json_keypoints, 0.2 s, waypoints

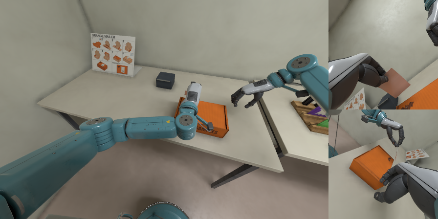R 593 -335 127, 0 0 -100, 20 98 0, 34, tips 15 22 124, 21 71 126, 4 72 125. L 599 -95 184, 81 -13 -57, -56 9 -82, 0, tips 14 -44 123, 18 -54 124, 3 -54 125. Base. Head 5 47. Camera 181 7 501, 68 6 -73, 9 -100 0
{"right": {"points": [593.7, -335.6, 247.0, 587.7, -361.9, 127.0, 598.5, -309.1, 127.0], "thumb": [15.2, 22.3, 124.4], "index": [21.0, 70.9, 125.7], "middle": [4.4, 71.5, 124.9]}, "left": {"points": [502.0, -79.3, 252.2, 593.6, -94.6, 175.5, 604.9, -96.4, 192.0], "thumb": [13.7, -44.5, 122.9], "index": [18.1, -54.2, 124.0], "middle": [3.2, -53.7, 124.7]}, "base": [0.0, 0.0, 0.000], "head": [0.086, 0.819]}

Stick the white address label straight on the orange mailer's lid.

{"right": {"points": [593.5, -335.6, 247.1, 587.7, -362.0, 127.0, 598.3, -308.8, 127.1], "thumb": [15.4, 22.4, 125.0], "index": [21.0, 71.8, 125.8], "middle": [3.9, 72.3, 124.9]}, "left": {"points": [466.7, -154.3, 252.3, 557.6, -173.1, 175.6, 568.8, -175.4, 192.1], "thumb": [16.8, -62.6, 114.9], "index": [19.6, -37.3, 115.9], "middle": [4.8, -45.5, 120.7]}, "base": [-0.2, -0.2, 0.000], "head": [0.078, 0.821]}
